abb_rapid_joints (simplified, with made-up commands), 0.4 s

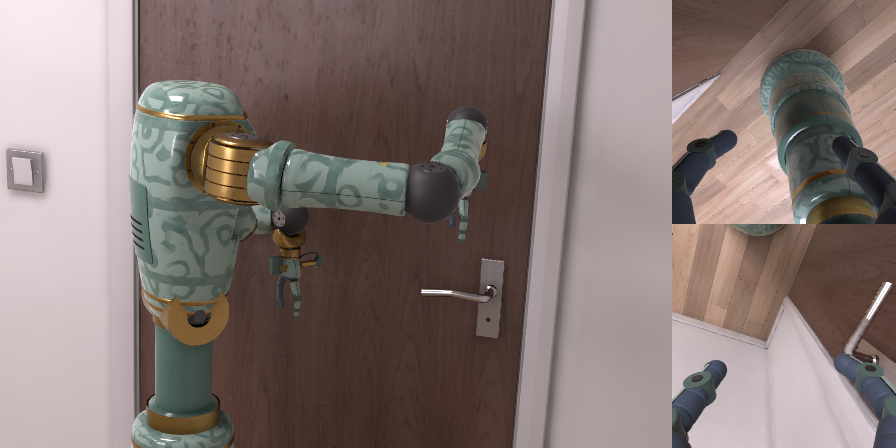R joints 86 42 -73 95 89 -98 -18, 425 -136 1181, 3 10 -99, 33 94 10, 56, tips 0 -36 97, 0 31 97. L joints 22 42 -53 131 43 -104 156, 239 113 984, 0 0 -100, 0 -100 0, 49, tips 0 31 96, 0 -29 97. Torso joints 544. Camera -564 -1632 1644, 44 86 -25, 89 -45 4
T_ROB_R: MoveAbsJ [85.9,41.5,-73.3,94.6,89.0,-97.8,-18.3], v10, fine, tool0;
T_ROB_R: g_MoveTo 55.7;
T_ROB_R: Set_thumb [0.0,-35.6,96.8];
T_ROB_R: Set_index [0.0,31.0,97.0];
T_ROB_L: MoveAbsJ [22.4,41.7,-52.9,131.0,43.0,-104.3,156.1], v10, fine, tool0;
T_ROB_L: g_MoveTo 49.1;
T_ROB_L: Set_thumb [0.0,30.7,96.5];
T_ROB_L: Set_index [0.0,-29.3,96.9];
Set_torso [544.0];

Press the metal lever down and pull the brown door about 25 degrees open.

T_ROB_R: MoveAbsJ [79.9,29.0,-75.1,84.3,80.9,-87.3,-1.7], v300, fine, tool0;
T_ROB_R: g_MoveTo 60.9;
T_ROB_R: Set_thumb [0.0,-36.6,96.6];
T_ROB_R: Set_index [0.0,35.1,96.4];
T_ROB_L: MoveAbsJ [6.3,49.6,-59.3,138.5,27.7,-94.7,160.5], v300, fine, tool0;
T_ROB_L: g_MoveTo 43.1;
T_ROB_L: Set_thumb [0.0,27.7,96.5];
T_ROB_L: Set_index [0.0,-26.8,96.9];
